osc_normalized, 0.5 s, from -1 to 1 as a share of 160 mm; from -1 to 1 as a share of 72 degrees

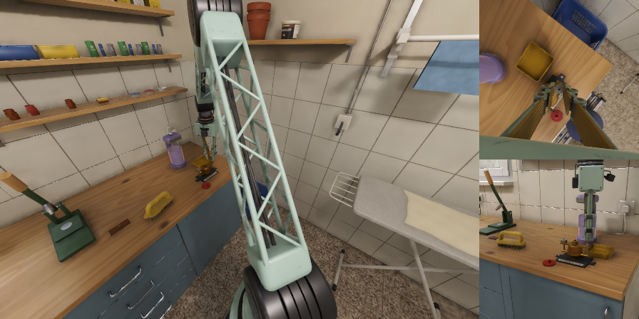R 726 -412 125, 0 -1 -100, -89 -47 0, 23. Base. Camera 35 142 713, 51 -63 -58, -78 -63 0

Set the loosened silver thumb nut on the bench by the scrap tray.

[0.002, -0.237, 0.001, -0.002, 0.002, -0.572, 1.00, 0.000, 0.000, 0.000]
